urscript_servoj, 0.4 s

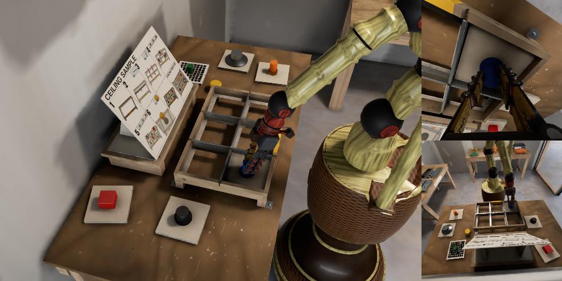R joints -23 -28 53 113 3 24 -8, 417 174 929, 28 14 -95, -48 88 -1, 32. Torso joints 158. Base. Camera 281 985 1978, 21 -63 -75, -96 -29 -2
servoj([-0.4084, -0.4817, 0.9175, 1.9725, 0.0533, 0.4170, -0.1400])
rq_move(193)
set_torso([0.158])
set_base([0.000, 0.000, 0.0000])

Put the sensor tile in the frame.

servoj([-0.4105, -0.4805, 0.9209, 1.9738, 0.0512, 0.4101, -0.1363])
rq_move(255)
set_base([0.000, 0.000, 0.0003])
